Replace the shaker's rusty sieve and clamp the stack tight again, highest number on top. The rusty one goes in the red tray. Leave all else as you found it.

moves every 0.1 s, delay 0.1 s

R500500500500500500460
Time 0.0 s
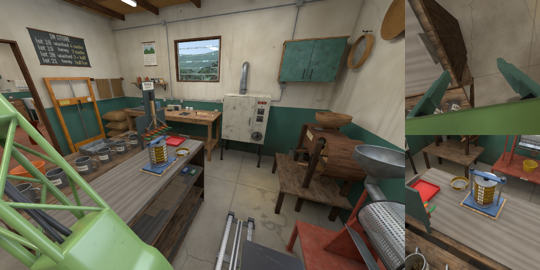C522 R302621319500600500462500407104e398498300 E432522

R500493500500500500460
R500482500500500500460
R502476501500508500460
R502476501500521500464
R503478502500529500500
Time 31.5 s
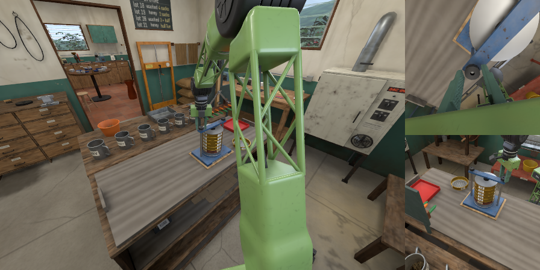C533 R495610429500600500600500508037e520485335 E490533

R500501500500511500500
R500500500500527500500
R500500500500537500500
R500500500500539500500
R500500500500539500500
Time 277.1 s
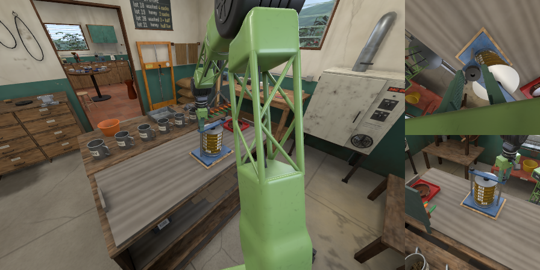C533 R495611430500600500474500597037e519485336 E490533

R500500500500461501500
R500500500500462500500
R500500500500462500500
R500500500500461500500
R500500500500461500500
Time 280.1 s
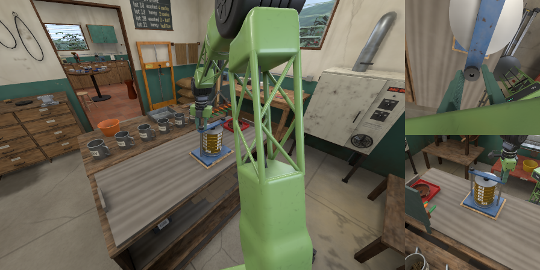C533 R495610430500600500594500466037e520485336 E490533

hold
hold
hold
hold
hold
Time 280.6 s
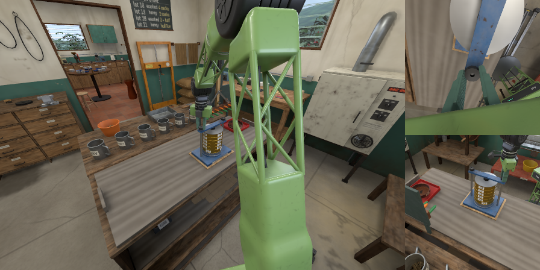C533 R495611430500600500594500467027e520485336 E490533

hold
R501500499500511500500
R501500499500527500500
R501500499500537500500
R501500499500540500500
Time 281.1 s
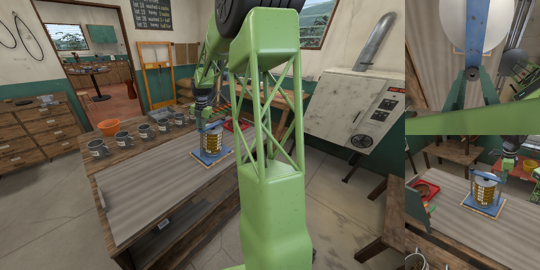C533 R495611430500600500577500437027e520485336 E490533

R501500499500540500500
R501500499500539500500
R501500499500539500500
R501500499500540500500
R501500499500540500500
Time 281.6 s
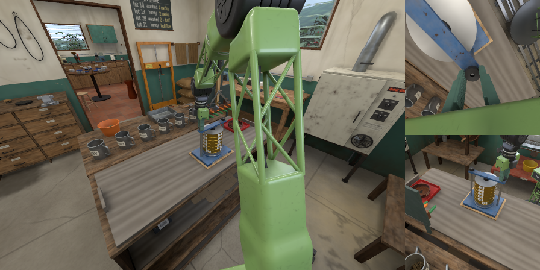C533 R495611430500600500521500402027e520485335 E490533

R501500499500540500500
R501500499500540500500
R501500499499540500500
R501500499499540500500
R501500499500540500500
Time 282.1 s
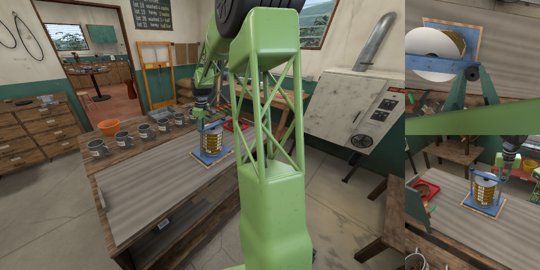C533 R495611430500600500448500415027e520485335 E490533

R501500499500540500500
R501500499499539500500
R501500499499539500500
R501500499500540500500
R501500499500540500500
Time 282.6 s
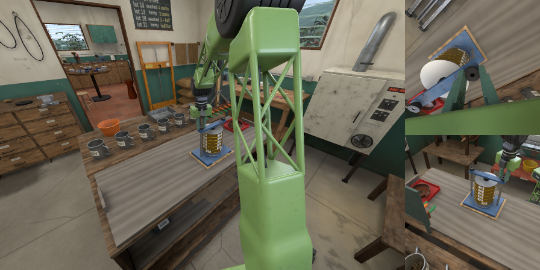C533 R495611430500600501402500481027e520485335 E490533

R501500499499540500500
R501500499499540500500
R500500499500540500500
R500500499500540500500
R501500499500540500500
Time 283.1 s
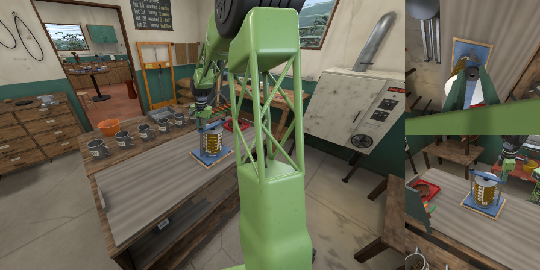C533 R495611430500600500416500554027e519485335 E490533

R501500499500540500500
R501500499500539500500
R500500499500539500500
R500500499500540500500
R500500499500540500500
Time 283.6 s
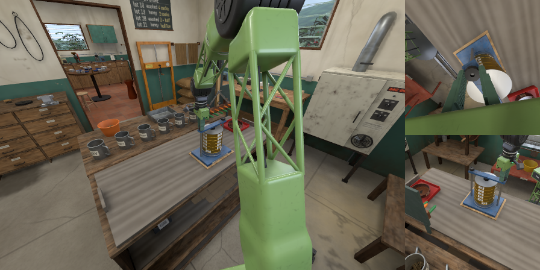C533 R495611430500600500468500595027e519485336 E490533

R501500499500540501500
R501500499500540500500
R500500499500540500500
R500500499500540500500
R500500499500540500500
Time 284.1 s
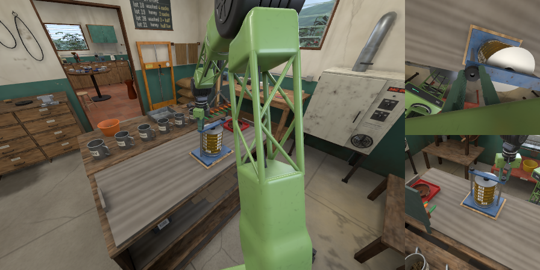C533 R495611430500600500542500591027e519485336 E490533

R501500499500539500500
R501500499500539500500
R500500499500535500500
R500500499500520500500
hold
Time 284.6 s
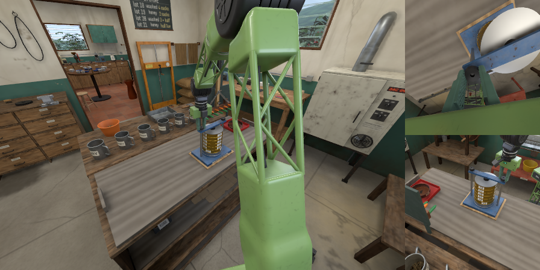C533 R495611430500600500590500544027e519485336 E490533

hold
R501500499500501500510
hold
R500499500
hold
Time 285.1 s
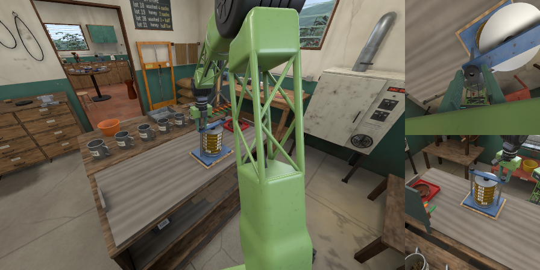C533 R495611430500600500591500542037e520485336 E490533

R500500500500499500500
R500500500500488500500
R500500500500472500500
R500500500500463500500
R500500500500461500500
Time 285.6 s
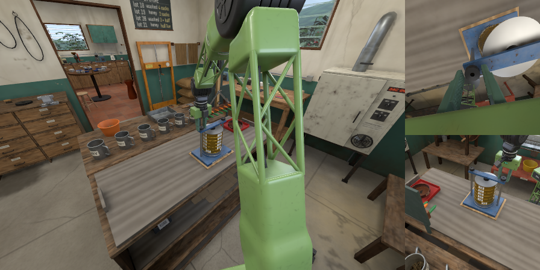C533 R495611430500600500575500566037e520485336 E490533

R500500500500461500500
R500500500500461500500
R500500500500461500500
R500500500500461500500
R500500500500461500500
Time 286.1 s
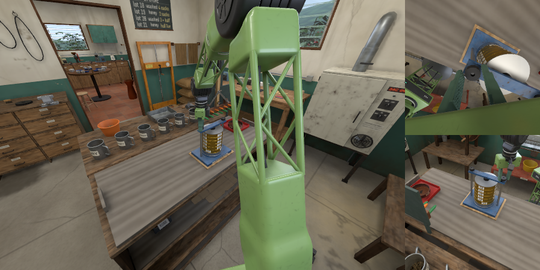C533 R495611430500600500501500600037e520485335 E490533

R500500500500462500500
R500500500500462500500
R500500500500461500500
R500500500500461500500
R500500500500461500500
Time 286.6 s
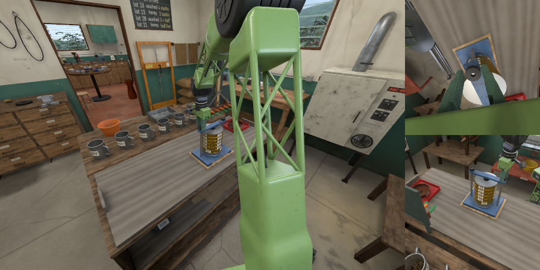C533 R495611430500600500433500574037e520485335 E490533

R500500500500461500500
R500500500500461500500
R500500500500461500500
R500500500500461500500
R500500500500461500500
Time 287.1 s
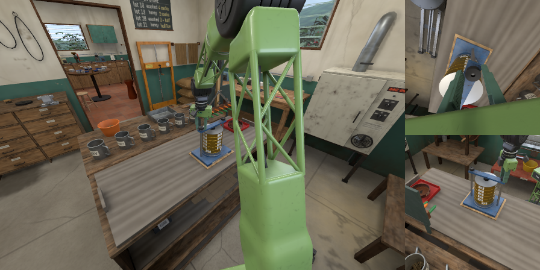C533 R495611430500600500400500508037e520485335 E490533

R500500500500461500500
R500500500500461500500
R500500500500461500500
R500500500500461500500
R500500500500461500500
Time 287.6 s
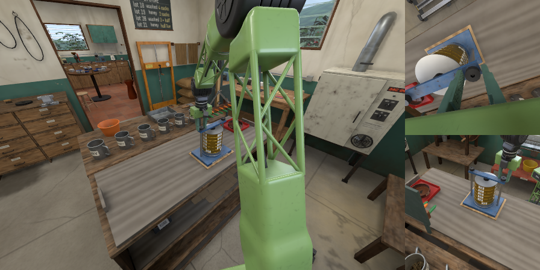C533 R495611430500600500418500443037e520485335 E490533

R500500500500461500500
R500500500500461500500
R500500500500462500500
R500500500500462500500
R500500500500461500500
